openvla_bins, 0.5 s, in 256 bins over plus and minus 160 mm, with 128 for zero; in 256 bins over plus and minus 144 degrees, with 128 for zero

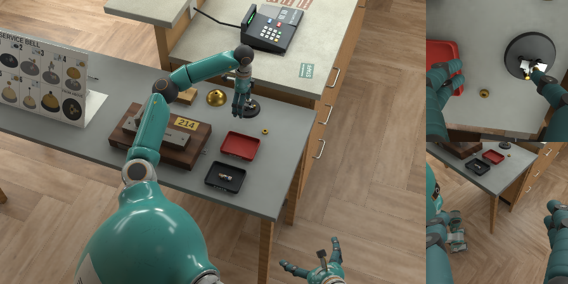R 257 296 1342, -16 -29 94, 94 -33 6, 126, tips 0 -75 146, 12 74 147, -12 74 147. L 114 -141 1934, 3 68 73, 38 -68 62, 91, tips 0 55 145, 12 -54 147, -12 -53 146. Base. Camera 1520, -5 -62 -79

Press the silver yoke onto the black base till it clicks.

128 128 128 128 128 128 255 128 128 128 128 128 128 128 128 128 129 122 123 130 129 127 183 128 128 128 128 128 128 128 128 128 128 128 128
